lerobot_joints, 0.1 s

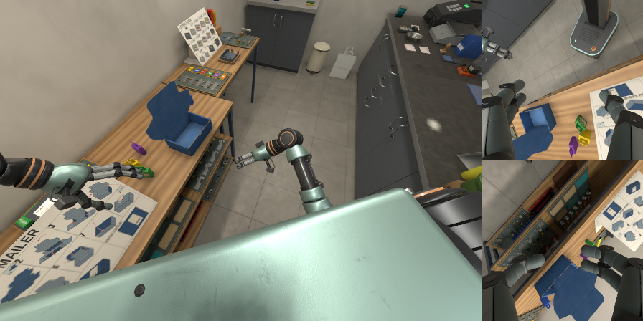R joints 1 9 108 53 -92 -96, 449 -111 166, 16 70 -70, -35 70 62, 50, tips 0 -34 131, 12 33 132, -12 33 132. L joints -6 93 132 109 -66 -31, 358 264 344, 2 -45 -89, -38 82 -43, 115, tips 0 66 145, 12 -65 146, -12 -65 147. Torso joints 825. Base. Camera 116 -16 771, 50 -13 -86, -26 -97 0
{"right_j1.pos": 0.5, "right_j2.pos": 8.7, "right_j3.pos": 108.1, "right_j4.pos": 52.9, "right_j5.pos": -92.1, "right_j6.pos": -95.7, "right_grip.pos": 39, "right_thumb_x.pos": 0.0, "right_thumb_y.pos": -33.7, "right_thumb_z.pos": 131.3, "right_index_x.pos": 11.5, "right_index_y.pos": 32.8, "right_index_z.pos": 132.3, "right_middle_x.pos": -11.5, "right_middle_y.pos": 33.0, "right_middle_z.pos": 132.0, "left_j1.pos": -5.7, "left_j2.pos": 93.0, "left_j3.pos": 132.1, "left_j4.pos": 109.1, "left_j5.pos": -65.6, "left_j6.pos": -31.0, "left_grip.pos": 91, "left_thumb_x.pos": 0.0, "left_thumb_y.pos": 66.5, "left_thumb_z.pos": 145.4, "left_index_x.pos": 11.5, "left_index_y.pos": -65.4, "left_index_z.pos": 146.4, "left_middle_x.pos": -11.5, "left_middle_y.pos": -65.4, "left_middle_z.pos": 146.6, "t1.pos": 825.0, "forward.pos": 0.0, "left.pos": 0.0, "turn_left.pos": 0.0}

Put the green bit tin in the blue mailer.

{"right_j1.pos": 0.8, "right_j2.pos": 8.7, "right_j3.pos": 107.7, "right_j4.pos": 52.9, "right_j5.pos": -92.1, "right_j6.pos": -95.8, "right_grip.pos": 39, "right_thumb_x.pos": 0.0, "right_thumb_y.pos": -33.8, "right_thumb_z.pos": 131.3, "right_index_x.pos": 11.5, "right_index_y.pos": 33.1, "right_index_z.pos": 132.4, "right_middle_x.pos": -11.5, "right_middle_y.pos": 32.7, "right_middle_z.pos": 132.5, "left_j1.pos": -8.6, "left_j2.pos": 99.1, "left_j3.pos": 131.8, "left_j4.pos": 112.9, "left_j5.pos": -59.9, "left_j6.pos": -33.4, "left_grip.pos": 91, "left_thumb_x.pos": 0.0, "left_thumb_y.pos": 66.2, "left_thumb_z.pos": 145.4, "left_index_x.pos": 11.5, "left_index_y.pos": -65.1, "left_index_z.pos": 146.1, "left_middle_x.pos": -11.5, "left_middle_y.pos": -65.7, "left_middle_z.pos": 146.2, "t1.pos": 824.9, "forward.pos": -32.2, "left.pos": 50.6, "turn_left.pos": -5.2}
